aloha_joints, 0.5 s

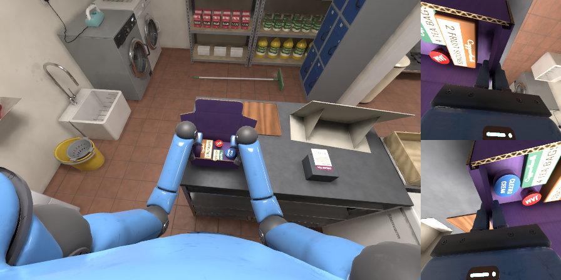R joints -18 11 100 -7 -90 17, 556 -87 107, 37 0 -93, 0 100 0, 13. L joints -12 9 103 -4 -90 11, 556 132 108, 37 0 -93, 0 100 0, 13. Torso joints 803. Base. Camera 102 4 837, 55 6 -84, 10 -99 0
[-0.207, 0.150, 1.794, -0.076, -1.571, 0.191, 0.14, -0.319, 0.183, 1.747, -0.117, -1.564, 0.300, 0.14, 0.803, 0.000, 0.000, 0.000]

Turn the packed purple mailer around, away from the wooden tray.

[-0.208, 0.141, 1.765, -0.078, -1.533, 0.194, 0.00, -0.320, 0.176, 1.715, -0.117, -1.525, 0.306, 0.00, 0.804, 0.000, 0.000, 0.001]
